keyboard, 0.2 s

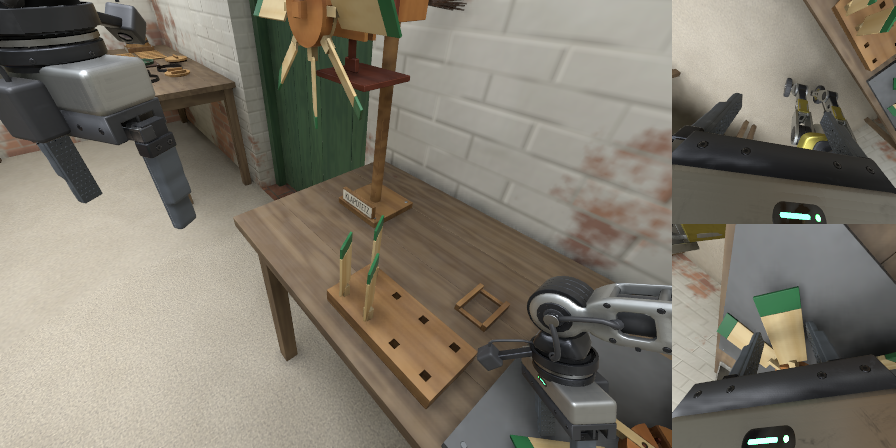R 305 491 122, 14 87 -47, 8 47 88, 60. L -196 164 237, 0 100 0, 94 0 -34, 110. Base. Camera 540, 0 63 77, 100 0 0

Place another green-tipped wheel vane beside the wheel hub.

R> r1 w1 z3
